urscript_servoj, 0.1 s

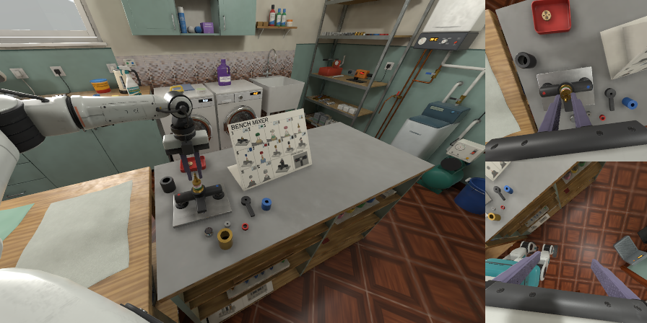R joints 10 132 23 109 -39 102 -150, 290 -332 431, 0 0 -100, 0 -100 0, 128. L joints 106 59 -110 91 -82 84 -109, 488 360 154, 0 0 -100, 65 -76 0, 25. Torso joints 377. Base. Head 22 38. Camera 150 33 559, 73 30 -61, 38 -93 0
servoj([0.1693, 2.2993, 0.4019, 1.9064, -0.6736, 1.7738, -2.6146]) # right
rq_move(0) # right
servoj([1.8503, 1.0229, -1.9224, 1.5967, -1.4297, 1.4597, -1.8999]) # left
rq_move(205) # left
set_torso([0.377])
set_base([0.000, 0.000, 0.0000])
set_head([0.3892, 0.6622])

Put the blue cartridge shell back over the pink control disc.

servoj([1.8693, 1.0237, -1.9110, 1.5954, -1.4200, 1.4870, -1.9009]) # left
set_head([0.3869, 0.6618])
